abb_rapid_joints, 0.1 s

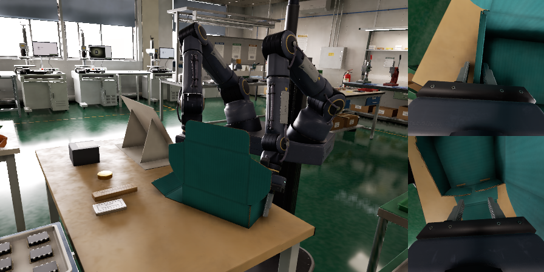R joints -3 48 8 95 -37 46 -47, 494 -136 906, 0 0 -100, 99 -13 0, 56. L joints -36 67 -34 115 -3 -15 24, 487 129 820, 46 3 -89, 2 -100 -3, 30. Torso joints 579. Base. Camera 1269 408 1290, -81 -52 -28, -55 84 4
T_ROB_R: MoveAbsJ [-2.7,48.3,7.7,95.1,-36.9,46.4,-46.6], vmax, fine, tool0;
T_ROB_R: g_MoveTo 55.9;
T_ROB_L: MoveAbsJ [-35.6,66.5,-34.1,114.7,-2.7,-15.5,24.3], vmax, fine, tool0;
T_ROB_L: g_MoveTo 30.0;
Set_torso [578.6];
Set_base [0.0,0.0,0.0];

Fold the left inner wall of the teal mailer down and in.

T_ROB_R: MoveAbsJ [-1.8,47.4,5.5,95.3,-35.1,45.5,-41.3], vmax, fine, tool0;
T_ROB_L: MoveAbsJ [-38.9,72.1,-37.3,113.2,0.3,-17.8,23.7], vmax, fine, tool0;
Set_torso [577.7];
Set_base [0.0,-0.1,0.0];
